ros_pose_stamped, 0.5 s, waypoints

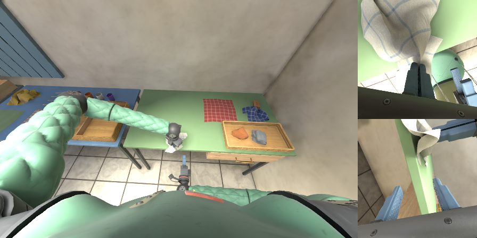R 429 -37 807, 98 -5 -18, 17 -1 98, 55. L 517 33 855, 0 0 -100, -64 -77 0, 2. Base. Head 0 52. Camera 136 0 1667, 61 0 -79, 0 -100 0
right_pose: {position: {x: 0.4287, y: -0.0373, z: 0.8068}, orientation: {x: 0.555, y: 0.529, z: 0.444, w: 0.464}}
right_gripper: {position: 0.0555}
left_pose: {position: {x: 0.5172, y: 0.0334, z: 0.8553}, orientation: {x: 0.941, y: -0.338, z: -0.001, w: 0.001}}
left_gripper: {position: 0.0019}
base: {forward: 0.0000, left: 0.0000, turn_left: 0.000}
head: {pan: 0.001, tilt: 0.908}

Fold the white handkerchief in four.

right_pose: {position: {x: 0.4284, y: -0.0374, z: 0.8068}, orientation: {x: 0.555, y: 0.529, z: 0.444, w: 0.464}}
left_pose: {position: {x: 0.5116, y: 0.0333, z: 0.8545}, orientation: {x: 0.944, y: -0.329, z: -0.001, w: 0.001}}
left_gripper: {position: 0.0004}
base: {forward: -0.0002, left: 0.0002, turn_left: 0.000}
head: {pan: 0.003, tilt: 0.908}
